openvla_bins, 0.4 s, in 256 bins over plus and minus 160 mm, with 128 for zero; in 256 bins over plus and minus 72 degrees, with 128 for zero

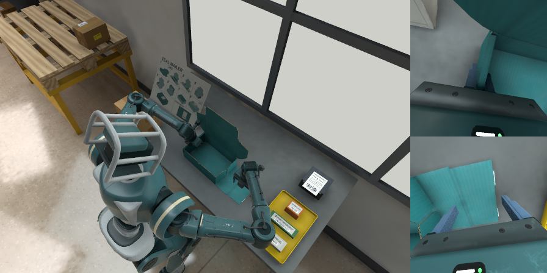R 194 261 1320, -2 58 82, 70 59 -40, 100. L -41 43 1503, 29 35 89, 70 56 -45, 9. Base. Camera 1234, -1 -61 -79

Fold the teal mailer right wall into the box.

126 134 140 128 128 128 232 128 128 128 128 128 128 0 128 128 128
